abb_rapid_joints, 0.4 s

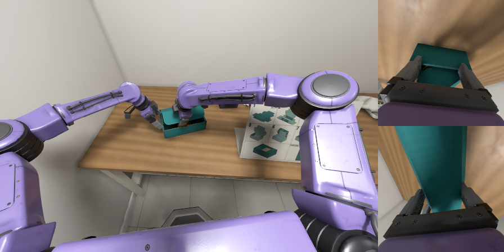R joints 116 23 64 97 -72 -63 -9, 564 -11 128, 42 19 -89, -88 -15 -45, 86. L joints 102 35 69 82 -44 -70 -22, 587 101 83, 9 -38 -92, 99 17 2, 92. Torso joints 714. Base. Camera 117 -9 585, 63 -7 -77, -11 -99 0
T_ROB_R: MoveAbsJ [116.0,22.6,63.5,97.4,-72.3,-62.6,-8.7], vmax, fine, tool0;
T_ROB_R: g_MoveTo 86.3;
T_ROB_L: MoveAbsJ [102.4,34.7,69.4,82.1,-44.0,-70.4,-21.9], vmax, fine, tool0;
T_ROB_L: g_MoveTo 92.2;
Set_torso [714.0];
Set_base [0.0,0.0,0.0];

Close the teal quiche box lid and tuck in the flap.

T_ROB_R: MoveAbsJ [112.4,19.1,64.1,88.9,-57.5,-70.7,-15.7], vmax, fine, tool0;
T_ROB_R: g_MoveTo 80.6;
T_ROB_L: MoveAbsJ [101.5,33.8,68.9,81.3,-45.2,-69.8,-22.4], vmax, fine, tool0;
T_ROB_L: g_MoveTo 94.0;
Set_torso [712.3];
Set_base [0.1,0.0,0.0];
